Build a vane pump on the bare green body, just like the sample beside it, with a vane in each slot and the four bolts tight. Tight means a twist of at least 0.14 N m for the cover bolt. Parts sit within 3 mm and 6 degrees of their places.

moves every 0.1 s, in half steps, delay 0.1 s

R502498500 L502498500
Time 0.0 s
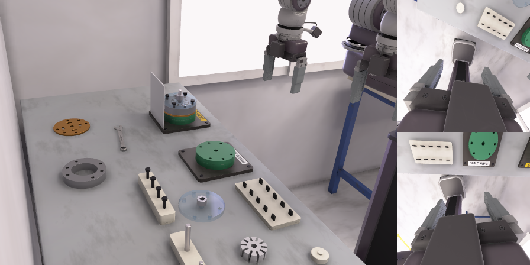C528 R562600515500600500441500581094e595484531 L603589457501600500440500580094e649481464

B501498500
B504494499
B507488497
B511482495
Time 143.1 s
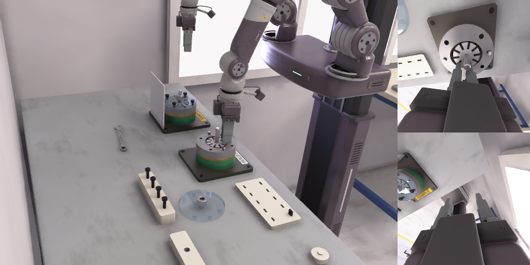C528 R495619650500600500492500600056e540509642 L530647519501600501493499600014e563529530

L552494422500544500500
L560504407500558500500
L565510402498562498500
L567514400498560498500
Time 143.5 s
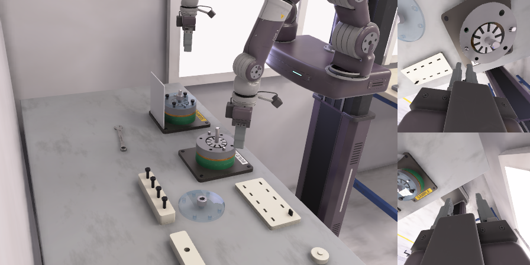C528 R495619650500600500492500600056e540509642 L540645504500600502523498597014e570527521

L567516402498556498500
L567516400498556498500
L567516400498560500500
L567518400498566500500
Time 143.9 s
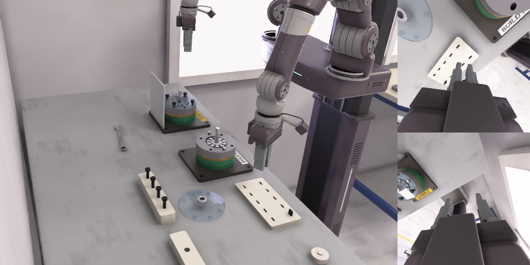C528 R495619649500600500492500600056e540509642 L553648483501600501561499579014e577530507

L562524409496560499500
L554530420496548499500
L541532439498530498500
L523534466498512500500
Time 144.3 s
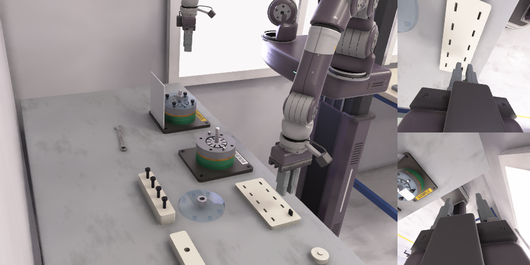C528 R495619649500600500492500600056e540509642 L565654463500600501589499546014e585537494

L510528486
L504512497
hold
hold
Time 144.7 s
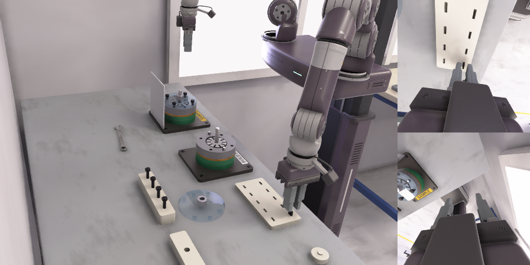C528 R495619649500600500492500600056e540509642 L568659458500600501591500541014e587543490

hold
L502500502
L501500504
hold
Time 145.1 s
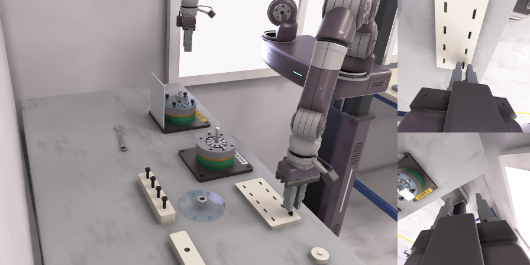C528 R495619649500600500492500600056e540509642 L568659458500600500591500541014e587543490

hold
hold
L502508502
L502518502
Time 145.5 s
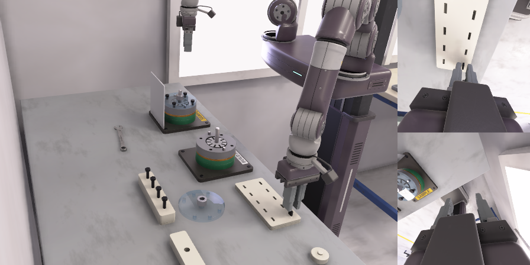C528 R495619649500600500492500600056e540509642 L568659458500600500591500541014e586543490

L502516500
L500504500500502500500
hold
hold
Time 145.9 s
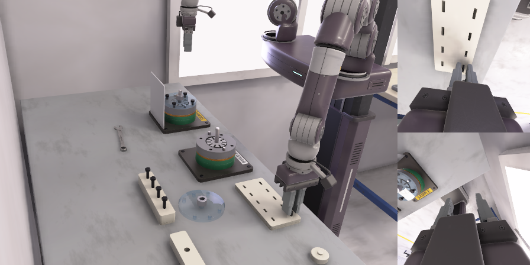C528 R495619649500600500492500600056e540509642 L568662458500600501591500541014e586545489

L502498502500500500486
hold
hold
hold
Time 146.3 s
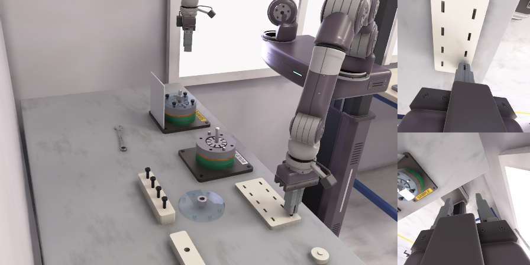C528 R495619649500600500492500600056e540509642 L568662458500600501591499541003e586545489

hold
hold
L500480502
L500460502
L497446507
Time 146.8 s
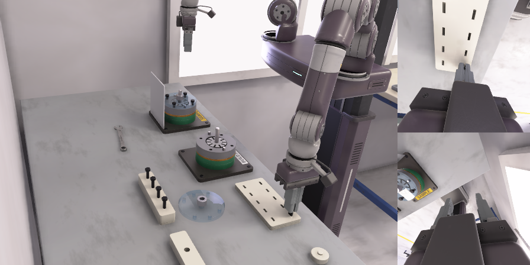C528 R495619649500600500492500600056e540509642 L568660458500600500591500541003e586544490

L491440518500502500500
L477438542500516500500
L462440565502534500500
L451450581502548498500
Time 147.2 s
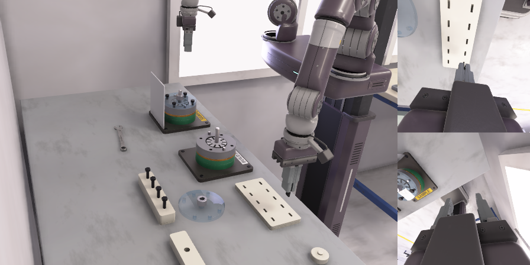C528 R495619649500600500492500600056e540509642 L564647465500600500594500533003e586533496

L444460590502558500500
L443466595502558500500
L443468595502556500500
L441470597502554502500
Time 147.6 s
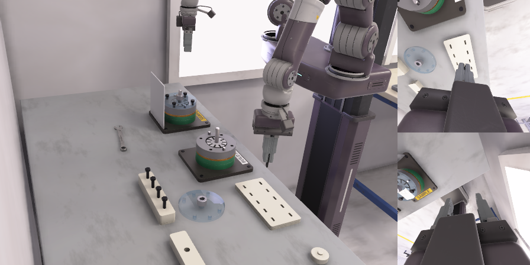C528 R495619649500600500492500600056e540509642 L551638486501600499599499487003e579523513

L443472595502554502500
L443472595504556499500
L441476595504558499500
L442486593502564502500
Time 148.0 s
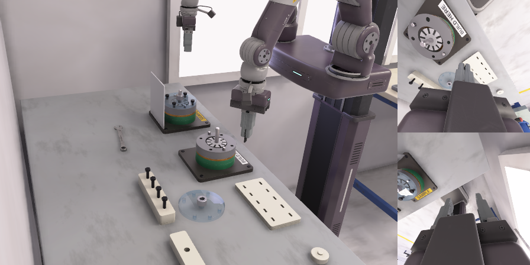C528 R495619649500600500492500600056e540509642 L540633504502600499588498453003e576519523

L446500588502564502500
L455528572502542502500
L468552554502518502500
L483556531
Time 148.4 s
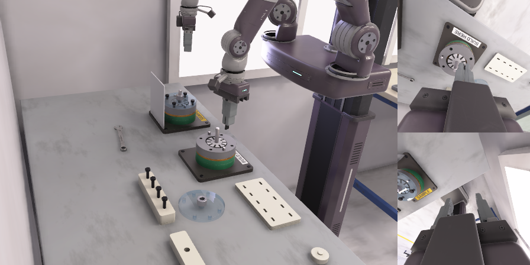C528 R495619650500600500492500600056e540509642 L530636522501600499565499424003e569521533

L494542511
L500522502
L504506499
hold
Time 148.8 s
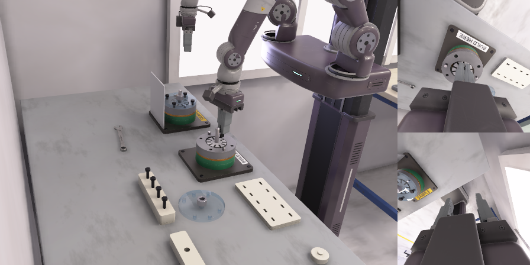C528 R495619649500600500492500600056e540509642 L528643524501600500565500424003e564527534

hold
L502500500
hold
hold
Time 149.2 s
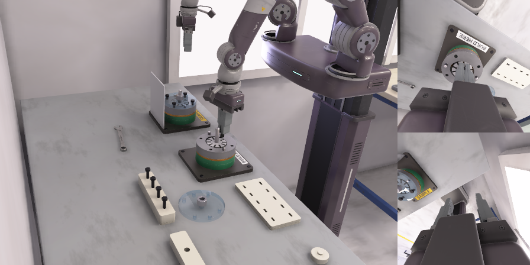C528 R495619650500600500492500600056e540509642 L528643524501600500565500424003e564527534

L504500497
hold
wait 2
L502500500
L502504500
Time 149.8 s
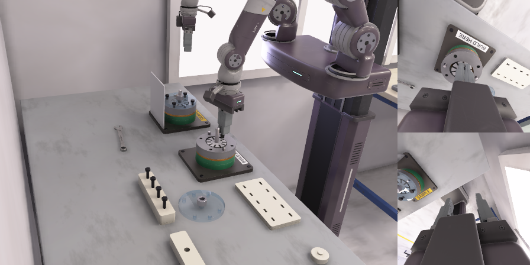C528 R495619650500600500492500600056e540509642 L528644524501600500565500424003e564527534

L500508500
L500510500
L502510500
L502498500
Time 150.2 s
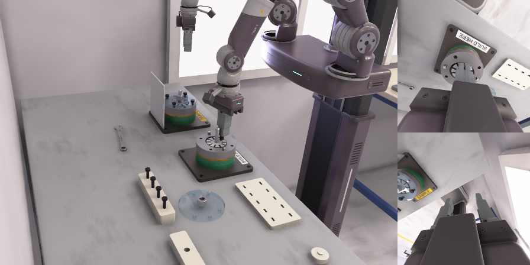C528 R495619650500600500492500600056e540509642 L528645524501600500565500424003e563529534

hold
hold
hold
hold
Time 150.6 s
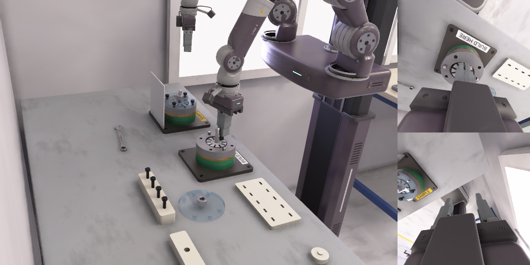C528 R495619649500600500492500600056e540509642 L528645524501600500565500424003e563529534

hold
L504492501
L504488499
L502490500
L502496500
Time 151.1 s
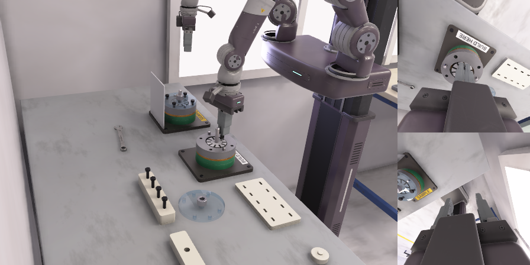C528 R495619650500600500492500600056e540509642 L528644524501600500565500424003e563528534

hold
hold
L502502500
L504506499
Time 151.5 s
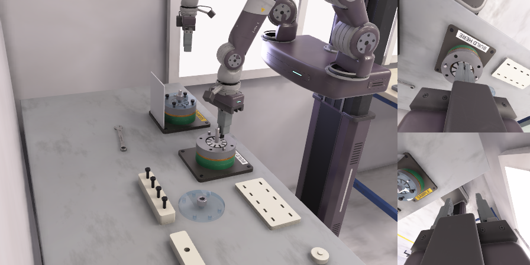C528 R495619650500600500492500600056e540509642 L528644524501600500565500424003e563528534

L504508499
L502508500
L502508500
L502510500
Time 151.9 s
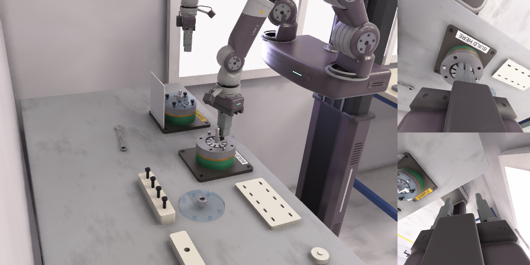C528 R495619650500600500492500600056e540509642 L528646524501600500565500424003e563529534

L502510500
L502508500
L502508500
L502510500
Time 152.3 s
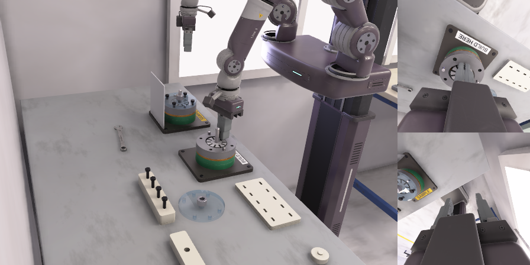C528 R495619650500600500492500600056e540509642 L528648524501600500565500424003e562530533

L502508500
hold
hold
L502498500500500500511
hold
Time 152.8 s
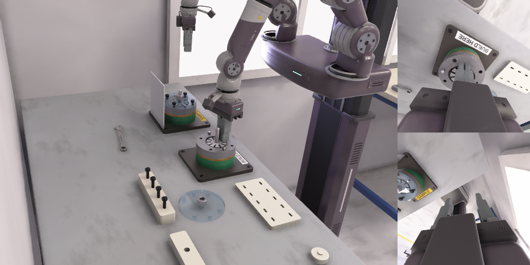C528 R495619650500600500492500600056e540509642 L528650524501600500565500424003e561532533

hold
hold
L504496499
L504478499
L502456500500498502532
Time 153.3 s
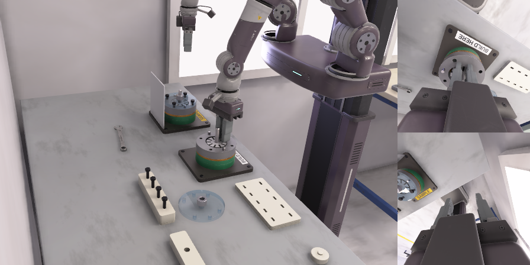C528 R495619650500600500492500600056e540509642 L528649524501600500565499424014e561531533

L502438502500486500500
L502432500500472500500
L502450500500448500500
L500474500502430500500
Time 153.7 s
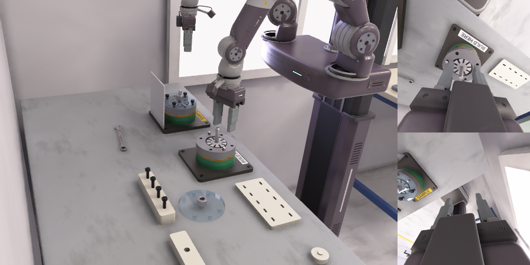C528 R495619650500600500492500600056e540509642 L528638524500600500572500431046e567523535

L500488502502426500500
L500496500500432500500
L502500500500448500500
L502502502500466500500
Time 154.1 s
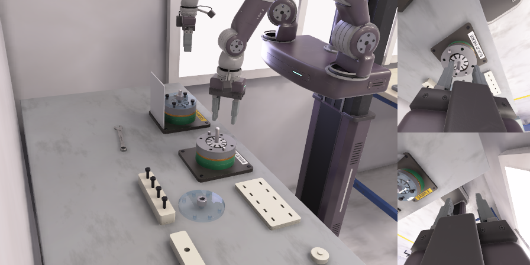C528 R495619649500600500492500600056e540509642 L528634524500600500597500476046e568521535

L502502502500484500500
L502500500
hold
hold
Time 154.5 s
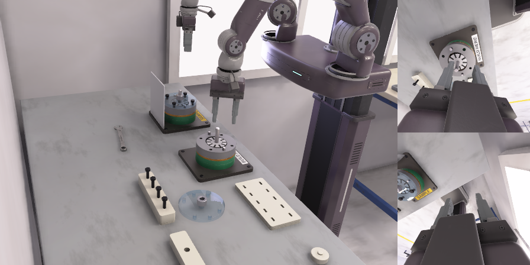C528 R495619650500600500492500600056e540509642 L528635524500600500600500492046e568521535

hold
hold
L504498499
L504496499
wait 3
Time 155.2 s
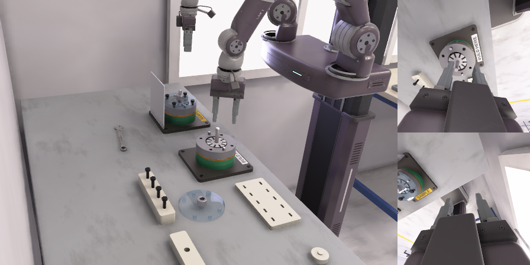C528 R495619650500600500492500600056e540509642 L528634524500600500600500492046e568521535

B502502500
B507510500
B515520500
B523530500
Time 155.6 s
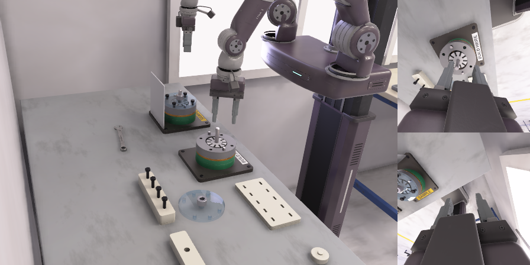C528 R495619647500600499492501600056e539509640 L527634522500600500600500492046e568521533

B530538500
B535544500
B538548501
B539550501
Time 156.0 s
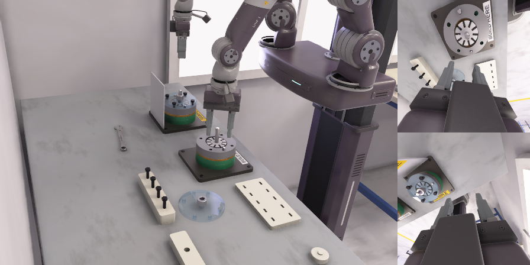C528 R489619625500600500492500600056e535509621 L522634500500600500600500492046e563521514

B538548500
B535545500
B531540500
B525532500
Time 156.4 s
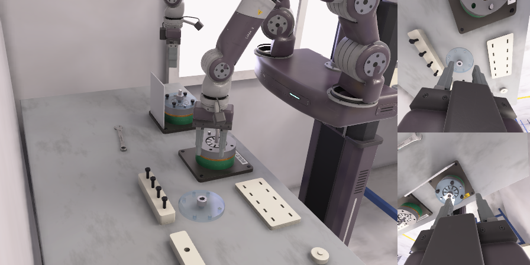C528 R483619599500600500492500600056e528509595 L516635474500600500600500492046e557521488

B517522500
B509512500
hold
hold
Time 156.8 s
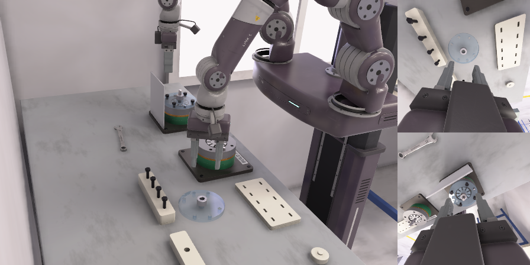C528 R481619589500600500492500600056e526509583 L514635464500600501600500492046e554521476

hold
hold
hold
hold
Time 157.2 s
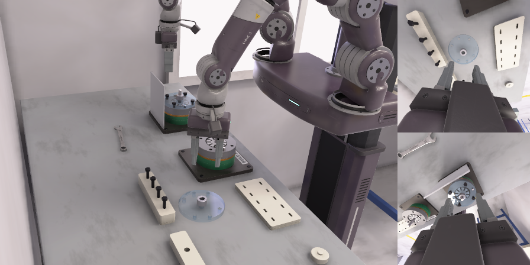C528 R481619590500600500492500600056e525509583 L513634465500600500600500492046e554521476

hold
hold
hold
hold
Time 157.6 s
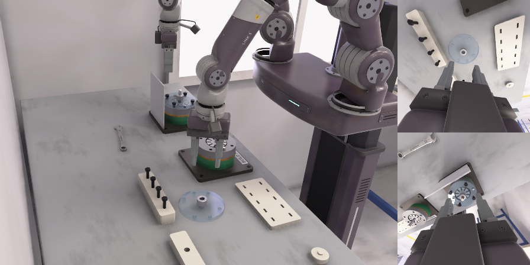C528 R481619590500600500492500600056e525509583 L514634465500600500600500492046e554521476

L502516500
L502536500
L502554500
L500566500
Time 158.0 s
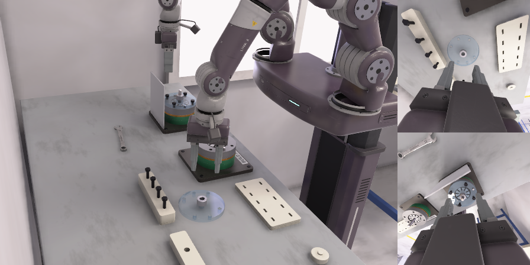C528 R481619590500600500492500600056e525509583 L513640465500600500600500492046e552524475

L502572500
L500568500
L502554500
L502538500
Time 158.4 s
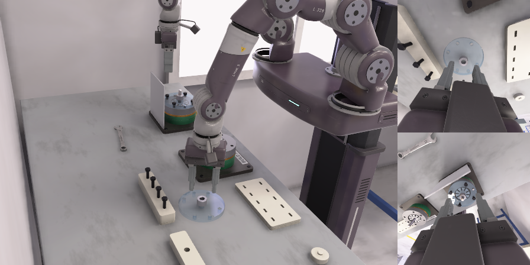C528 R481619590500600500492500600056e525509583 L513655465501600500600499492046e545534473

L502518500
hold
hold
hold
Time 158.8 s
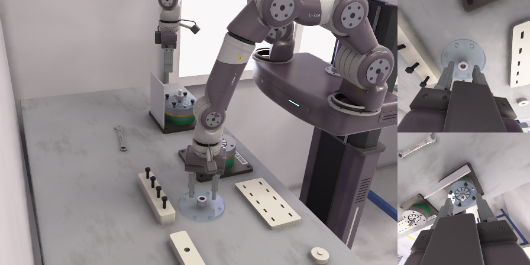C528 R481619590500600500492500600056e525509583 L513659465500600500600500492046e543539473

L500510498
L500520498
L502524498
L502522500
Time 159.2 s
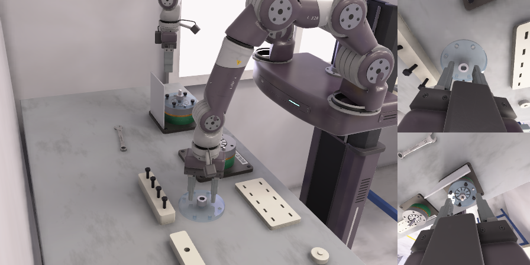C528 R481619590500600500492500600056e525509583 L513661464500600500600500492046e542540472

L502512500
hold
hold
L502498500500500500460
L502500500502500500460
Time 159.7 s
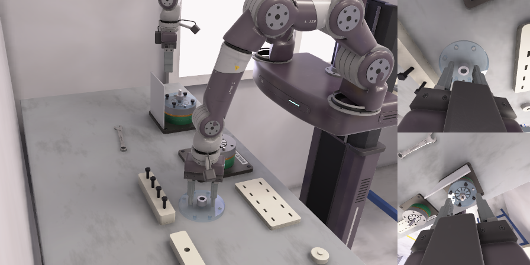C528 R481619590500600500492500600056e525509583 L513664464500600500600500492046e541543472

L502500500502500500460
L502498500500500500490
L502498500500500500490
L502498500500500500490
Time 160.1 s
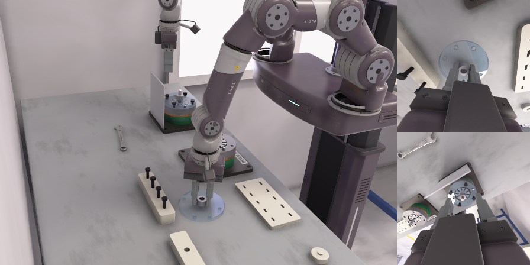C528 R481619590500600500492500600056e525509583 L513664464501600500600500492025e541543472

hold
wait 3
L502478500
L502454502
L504428513
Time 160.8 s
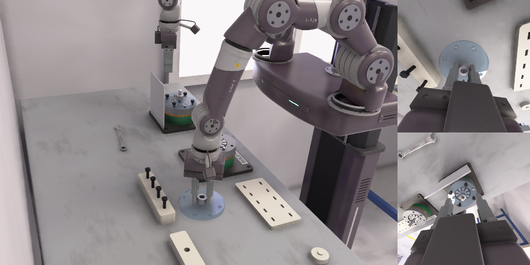C528 R481619590500600500492500600056e525509583 L513661464500600500600500492025e541542472

L509412527
L512410547
L513420565
L515436581
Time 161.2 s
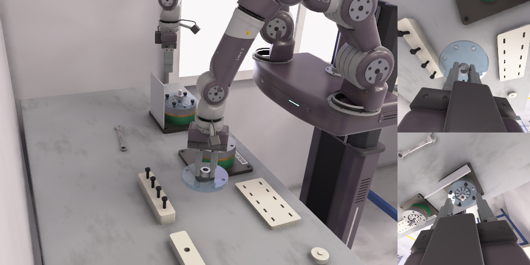C528 R481619590500600500492500600056e525509583 L514644472500600500600500492025e549528478

L517450590
L518460596502502500500
L519466600
L519468604
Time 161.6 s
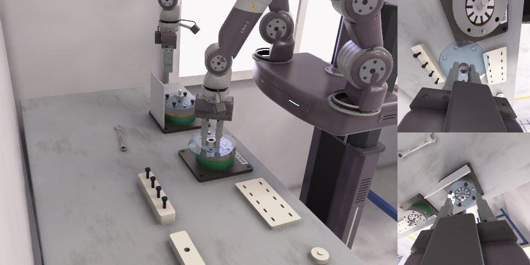C528 R481619590500600500492500600056e525509583 L518634491500600499600500491025e556519489

L519472604
L520480598
L517490590
L512508563
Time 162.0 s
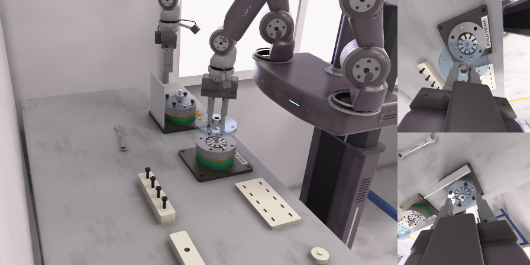C528 R481619590500600500492500600056e525509583 L522629513500600499600500491025e561515501

L507522531
L506518511
hold
hold
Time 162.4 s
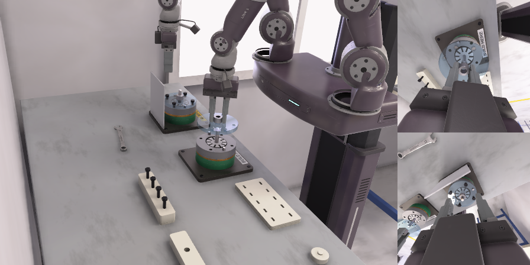C528 R481619590500600500492500600056e525509582 L523632519501600500600499491025e560517506

L502496500
hold
L504502499
L506506497498502500500
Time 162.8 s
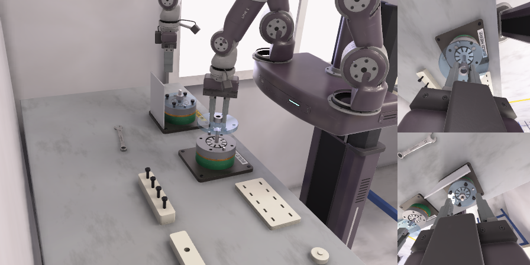C528 R481619590500600500492500600056e525509583 L523632520500600500600500491025e560517506

L504508497
L504508499
L504508499
L504508499
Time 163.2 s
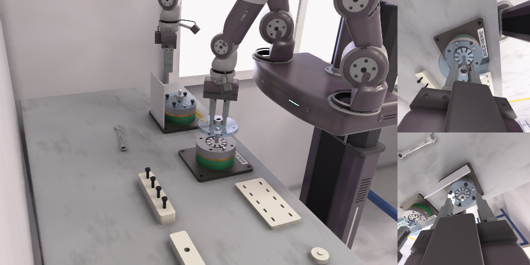C528 R481619590500600500492500600056e525509583 L523634519501600499600499490025e559518507

L502508498
L502508498
L502508500
L504508499
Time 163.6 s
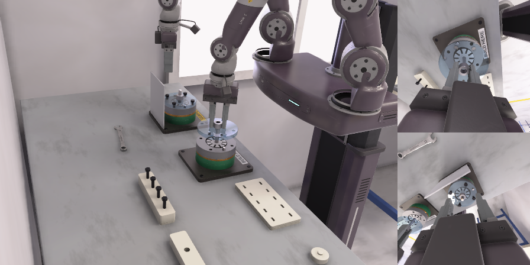C528 R481619590500600500492500600056e525509583 L523637519501600499600499490025e557520507

L504508499
L502508498
L502508498
L502508500
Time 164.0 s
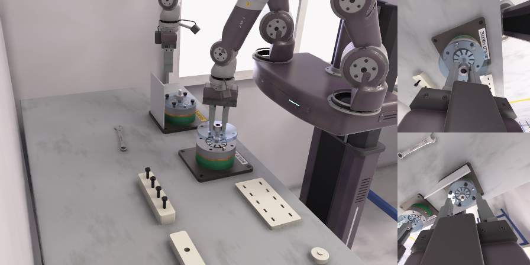C528 R481619590500600500492500600056e525509583 L523639519501600499600499490025e556521508

L502508500
L502508500
L502510498
L504510497
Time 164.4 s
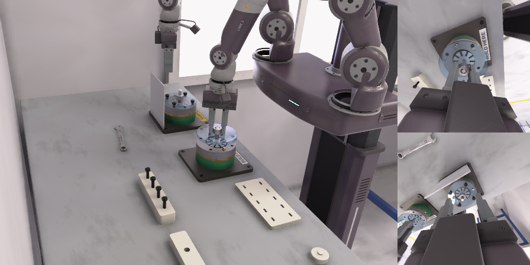C528 R481619590500600500492500600056e525509583 L523642519501600499600499490025e555523508

L504508499
L502508500
L502508500
L504508499
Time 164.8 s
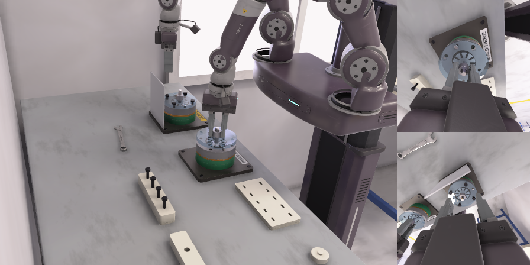C528 R481619590500600500492500600056e525509583 L523644519500600499600499490025e554525508

L504508499
L502508500
hold
hold
